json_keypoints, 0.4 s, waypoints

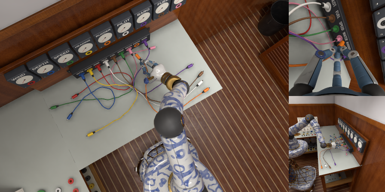R 664 -122 950, 88 29 -38, 45 -76 47, 0, tips 0 -5 149, 4 4 148, -7 5 148. Base. Camera 342 50 2018, 16 -9 -98, -50 -87 0
{"arm": {"points": [558.7, -157.3, 995.0, 659.5, -114.5, 944.9, 668.6, -129.7, 954.2], "thumb": [0.0, -5.5, 148.6], "index": [4.0, 4.4, 148.4], "middle": [-6.8, 5.0, 148.4]}, "base": [0.0, 0.0, 0.000]}

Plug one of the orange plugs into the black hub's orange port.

{"arm": {"points": [592.4, -159.1, 970.5, 694.5, -133.5, 911.2, 704.1, -157.4, 924.5], "thumb": [0.0, 9.8, 140.2], "index": [-12.4, -7.0, 137.0], "middle": [11.1, -6.0, 136.5]}}
